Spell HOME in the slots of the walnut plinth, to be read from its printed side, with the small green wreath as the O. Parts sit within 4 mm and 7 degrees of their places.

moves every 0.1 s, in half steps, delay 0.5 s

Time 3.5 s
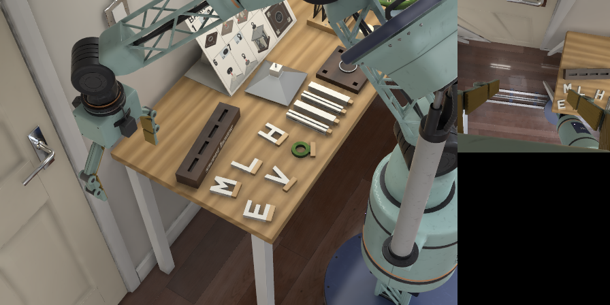C553 R416806467500600500556500583176e525678482

hold
R500496500
R500484500e500484500
R500468500e500466500
R500452500e500456500
R500448500e503456500
R500452500e503458500
R500458500e500460500
R500464500e498460499
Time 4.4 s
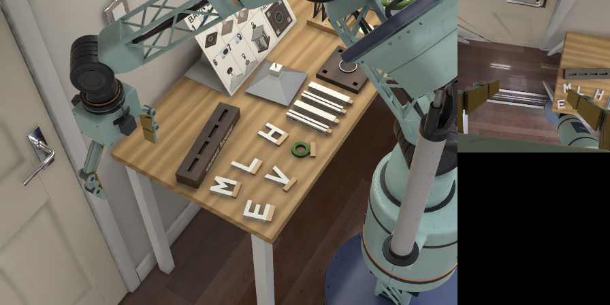C553 R416802467500600500555500583176e525675482

R500460500e500458500
R500458500e500458500
R500460500e500460500
R500470500e497462500
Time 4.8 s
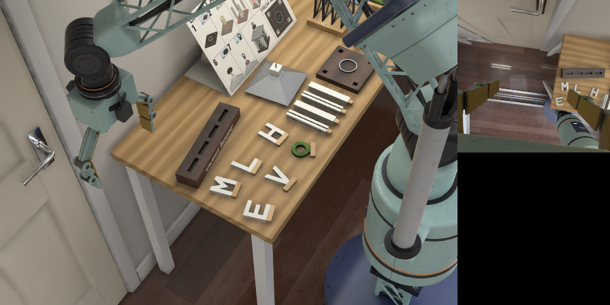C553 R416792467500600500555500583176e525665482

R500484500e496472499
hold
hold
hold
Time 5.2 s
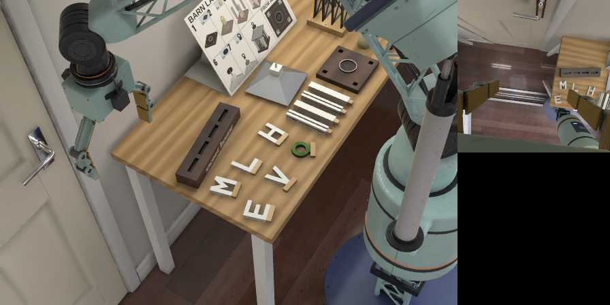C553 R416783467500600500555500583176e525657482

hold
hold
B500497500
B500490500
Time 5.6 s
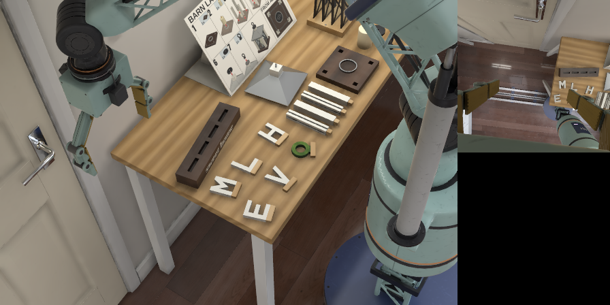C553 R416781467500600500555500583176e524653482

B500480500
B500471500
B500463500
B500455500
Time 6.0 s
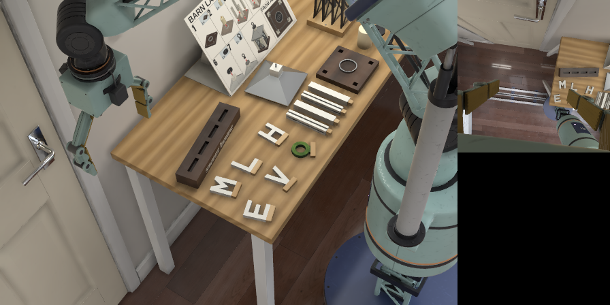C553 R416781467500600500555500583176e525653482

B500448500
B500443500
B500439500
B500436500
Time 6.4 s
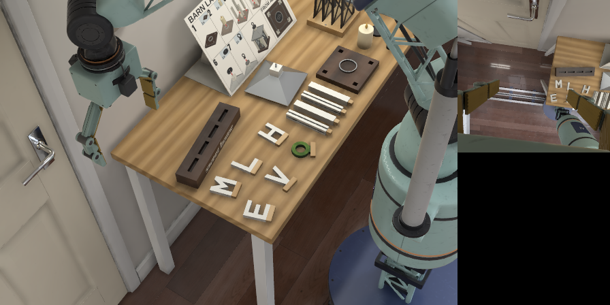C553 R422781476500600500555500583176e531653492

B500434500
B500434500
B500435500
B500437500
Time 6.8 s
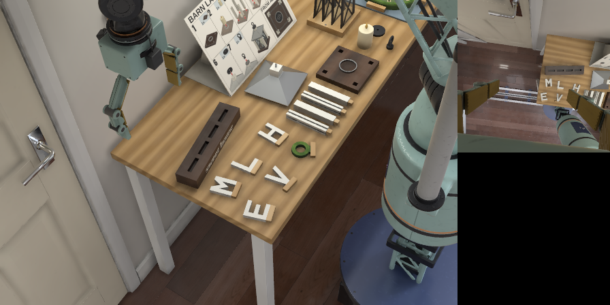C553 R435781496500600500555500583176e544653511

B500441500
B500446500
B500453500
B500460500
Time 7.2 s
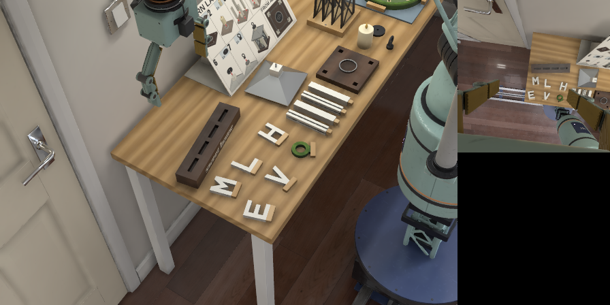C553 R451781520500600500556500583176e560653535

B500468500
B500476500
B500485500
hold
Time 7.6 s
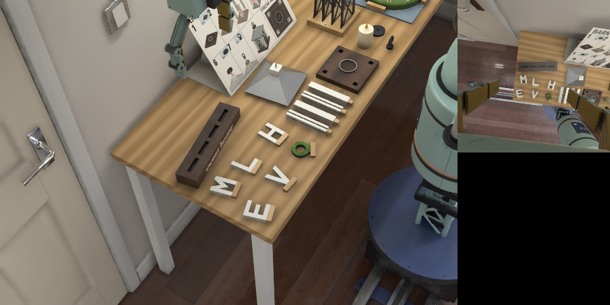C553 R466781541500600500556500583176e573653555

hold
R501504498500498500460 B500500500
R511520499498492493460
R525542498496484489460
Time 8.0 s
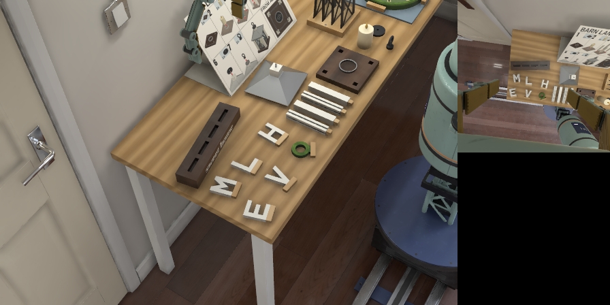C553 R471781549500600500555501583176e579653564

R538572492496480483460
R553588492495482478460
R557602490496484473460
R562606491497484472460
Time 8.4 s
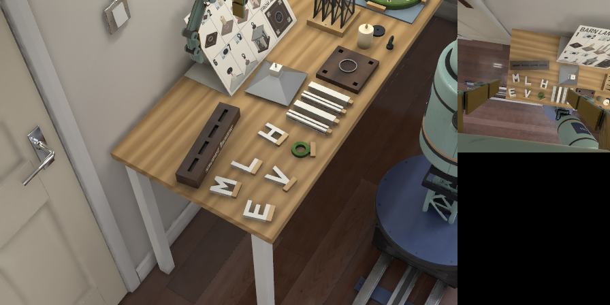C553 R472784549503600499552500585157e579653564

R563608490496486473460
R562606491496488473460
R562606491496488473465
R562608491496488473500
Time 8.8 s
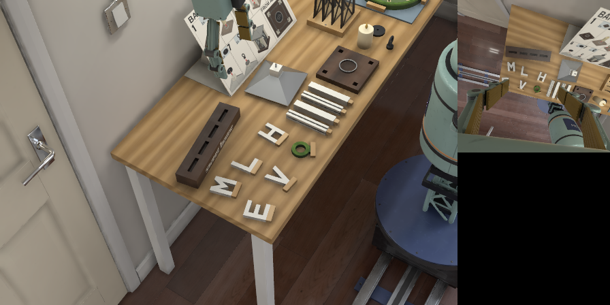C553 R482801547516599497541496591133e570658563

R560608493495488472500
R560608490495488472500
R560608490493490474500
R559606492493490474500
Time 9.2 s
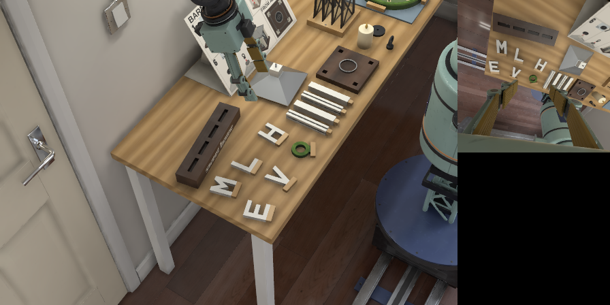C553 R495824545535593498530491595077e555669560

R555600493492490475500
R549592491489490478500
R542578493488492483500
R532564496489492485500
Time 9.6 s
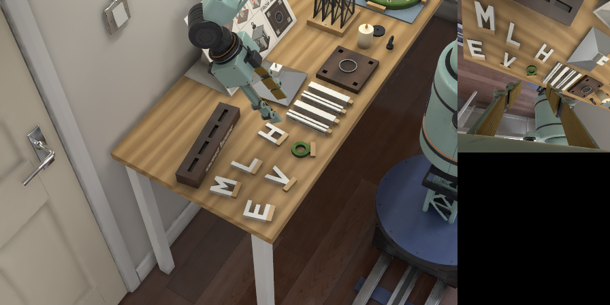C553 R509847543554584498519490598071e537685556

R521544497489494491500
R510528498491496495500
R503512500
R500504500497500500500
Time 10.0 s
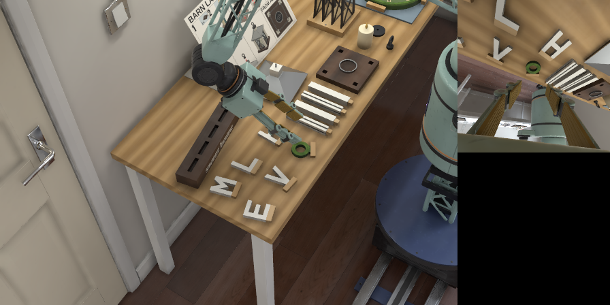C553 R520869541569572497509495599071e521704553

hold
hold
R498522499
R497544500
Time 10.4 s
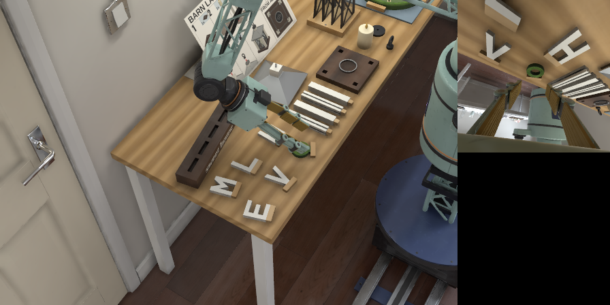C553 R522874541572569496506500600071e516712553

R497548500
R500534500
R500522500
R500514500500500503478
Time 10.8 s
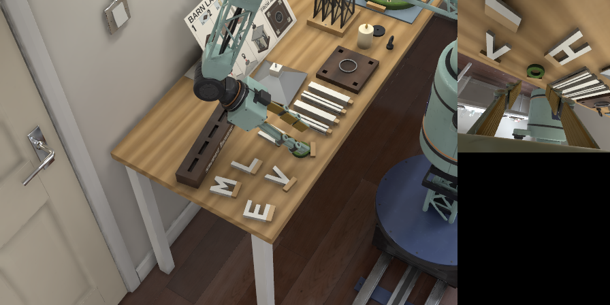C553 R522876541572569495506500600071e515713553

hold
hold
hold
hold
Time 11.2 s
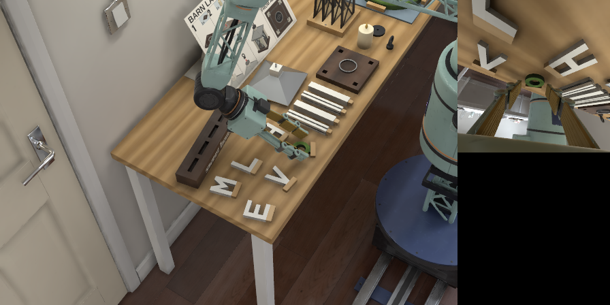C553 R522884541572569495506500600071e511719553

hold
R500500500499502502500
R497494500499506507500
R496488499497510516500
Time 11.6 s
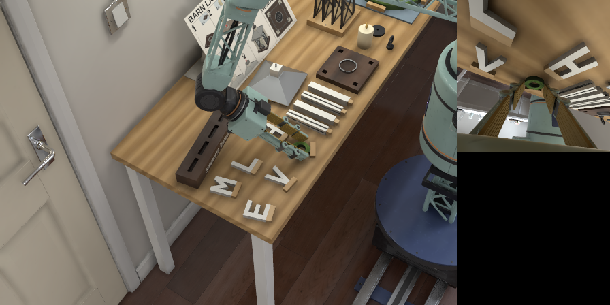C553 R522884541572569495506500600055e512719553

R488478498494516526500
R481472497493520533500
R468468494494522542500
R457466493497522547500
R444462493500520550500
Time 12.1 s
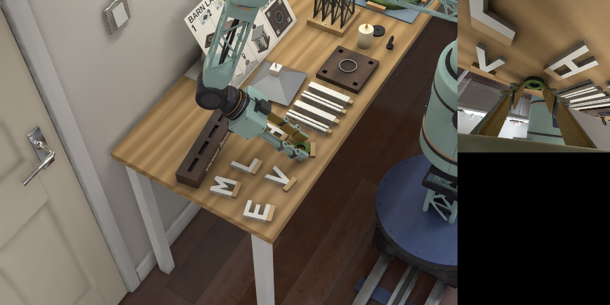C553 R521883541568573492510501599055e514715555

R434464492505520551500
R422466490506518552500
R415466490509516552500
R408468489512514551500
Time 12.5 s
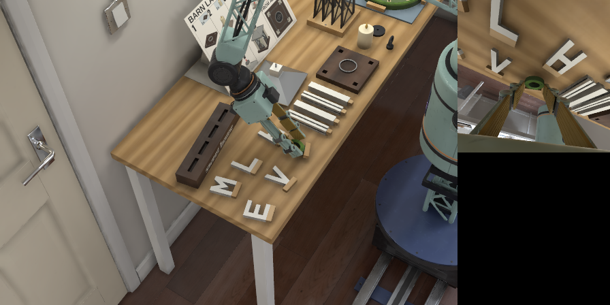C553 R517878540547586482522509597055e527695561

R405472489516512550500
R420480493517510542500
R434484492513508534500
R442488491511506530500
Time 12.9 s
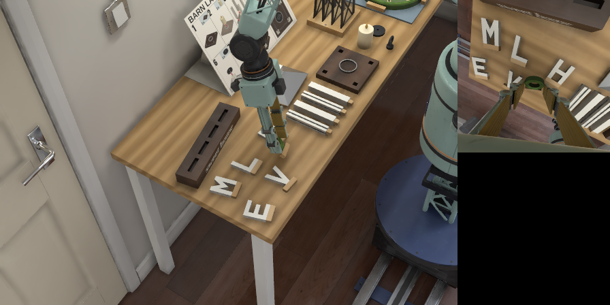C553 R502871538511597480531516594055e542679560

R438488490516508531500
R423492493522510536500
R419496498529512540500
R422500497532512540500
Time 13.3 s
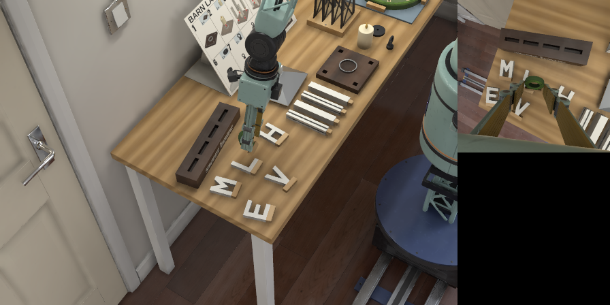C553 R484866537479597490534517593055e548675553

R440504500533510535500
R457510501528508529500
R474510500522508521500
R486508499517506514500
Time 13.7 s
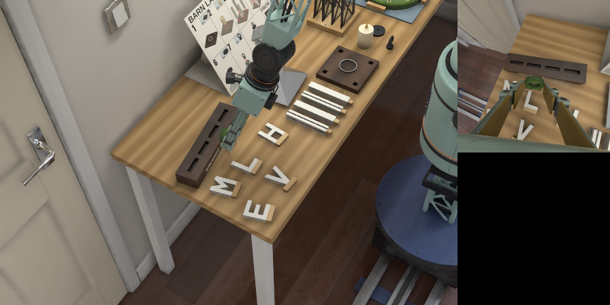C553 R469864536457590503536514592055e547678543

R494508498511502509500
R497506497
hold
hold
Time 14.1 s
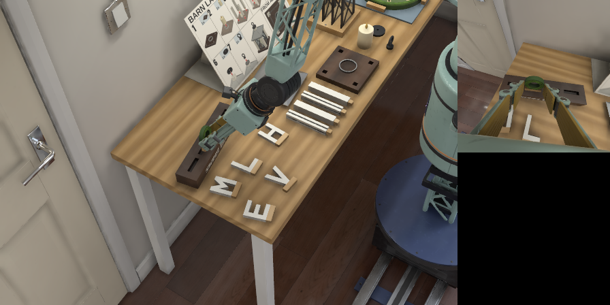C553 R457864537440577523540503591055e541688529

hold
R500500500
hold
R500508500
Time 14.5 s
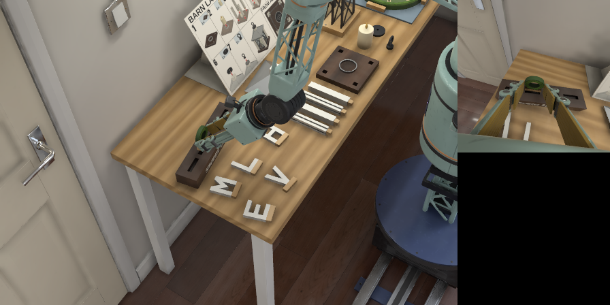C553 R456865537437572529542500591055e540691525

R500518500
R500522500
R501518498
R501514498
R500512500501500498500
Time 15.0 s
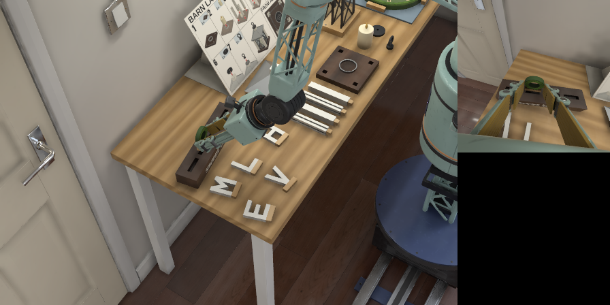C553 R456866537437572529542500591055e540691525

R500508500
hold
hold
R500508500
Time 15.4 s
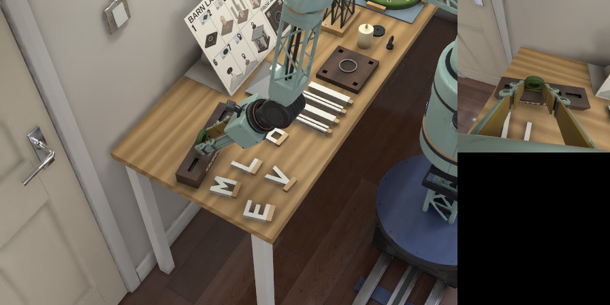C553 R456870537437572529542500591055e537695524

R500516500
R500514500
R500506500500500500514
hold
hold
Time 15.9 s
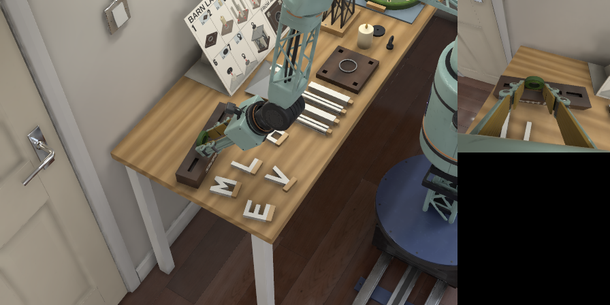C553 R456871537437572530542499591055e536696524

R500500500
R501498498
R509488495
R516478493497500500500
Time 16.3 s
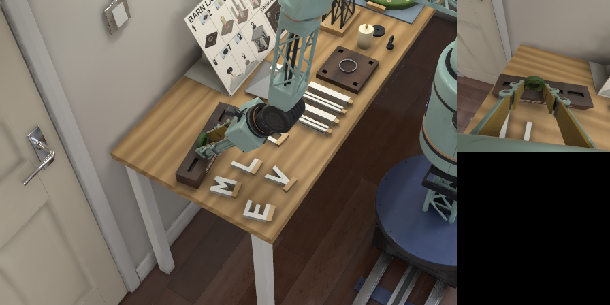C553 R456873537437572530542499591062e535698523

R515480492487500494500
R510490490474502484497
R507492488464502475500
R507492479456500469500
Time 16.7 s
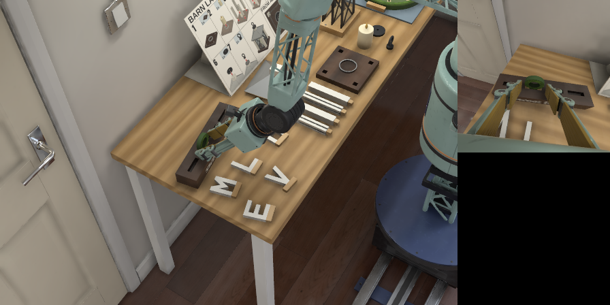C553 R457872536437572529542499591069e536697523

R506494474453498463500
R502492466452496460500
R500494469461494465500
R496494476473494473500
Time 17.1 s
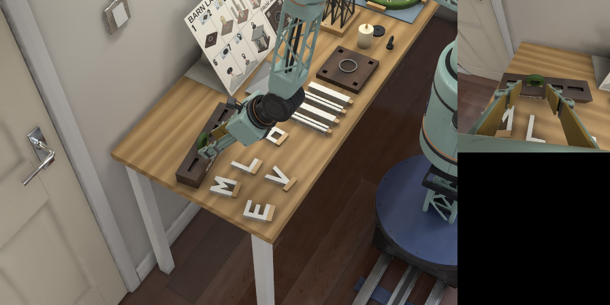C553 R460869534444581519544509589068e540689531

R495492478481494476500
R495494481482494478500
R494496479482494478500
R494500469480490471500
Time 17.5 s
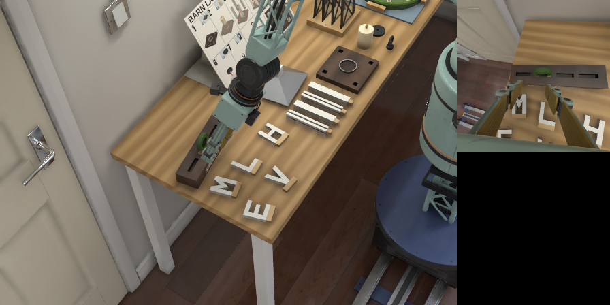C553 R461869528465593493547524585066e540684546

R497504463478488461500
R496510461480484455500
R497510463486480452500
R496514468491478451500
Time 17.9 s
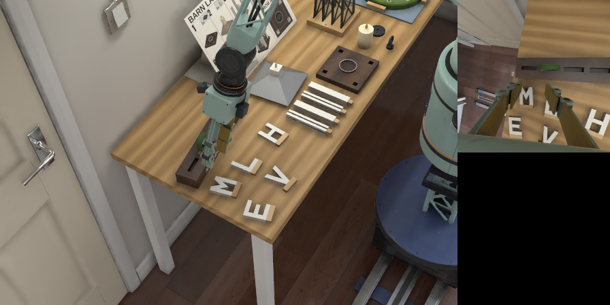C553 R461868524480596481548526584066e537686551

R498516475497480453500
R500516482502482457500
R499514489504484464500
R499512494506488474500
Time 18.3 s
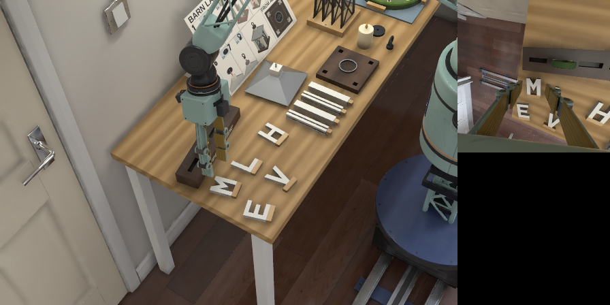C553 R460869516513595471546520586066e525699553

R503508497504492483500
R503506500503494490500
R502504501
hold
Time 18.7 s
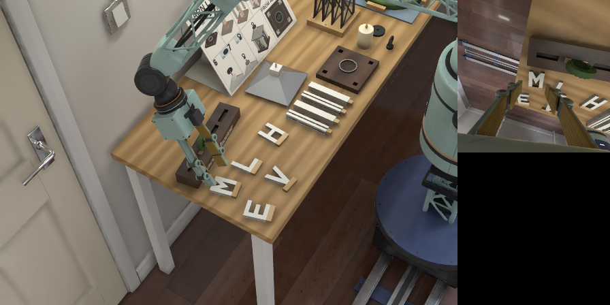C553 R460872512544587477538506592066e511722548

hold
hold
R500526500
R500550500
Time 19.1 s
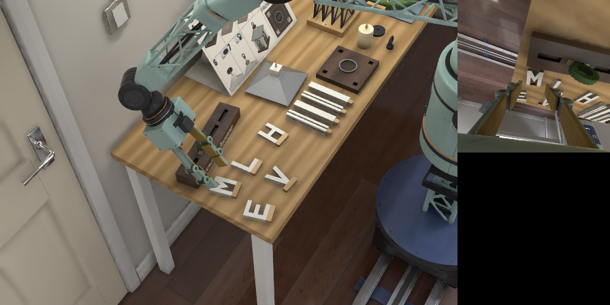C553 R460873512552583482534499594066e507730545

R500554500498500499500
R500538500
R498522499
R500514500500500503478
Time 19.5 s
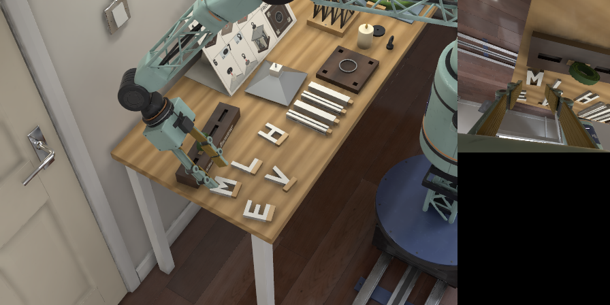C553 R460874512552583481534500594066e507731545

hold
R500500500
hold
hold
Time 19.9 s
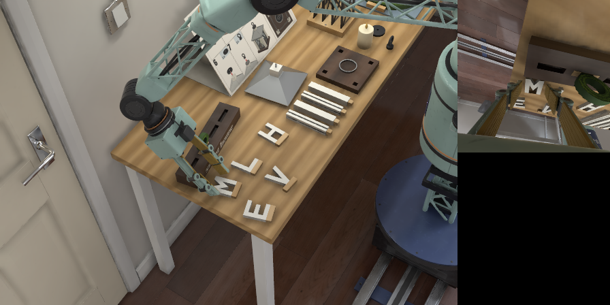C553 R460884512553582481534500594066e504738545

hold
hold
hold
R500500500500502500500
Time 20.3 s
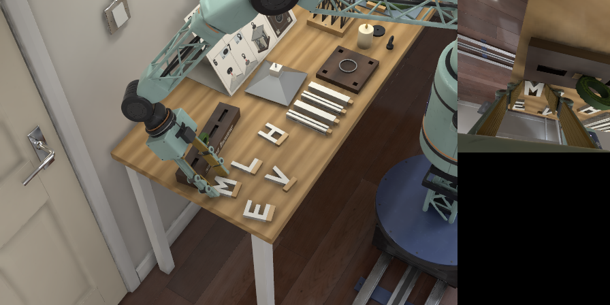C553 R460884512552583481534500594062e504737545

R502492501499504507500
R500484503496508517500
R505474507497512529500
R507468514498516537500
R513460519501516540500
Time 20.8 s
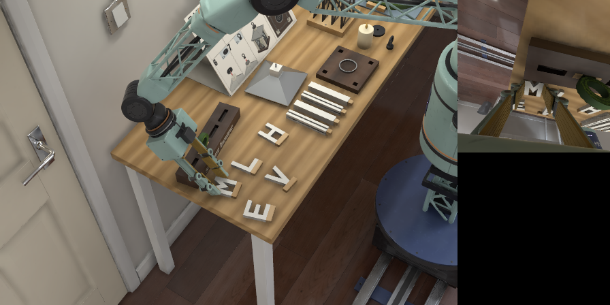C553 R460884512552583481534500594050e504737545

R517458527504516539500
R520458532507516539500
R522458539511514543500
R524456546515514544500
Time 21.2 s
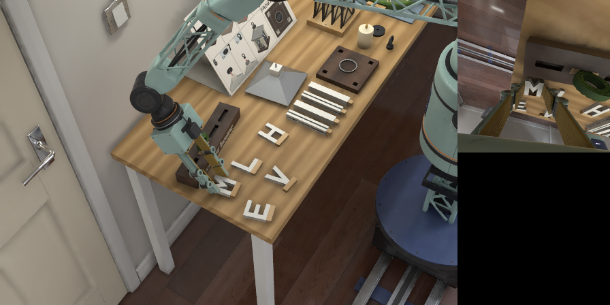C553 R461881512539589476540507591050e512719549

R525458552520514545500
R523462553524512543500
R520470545523508538500
R515480536523504529500
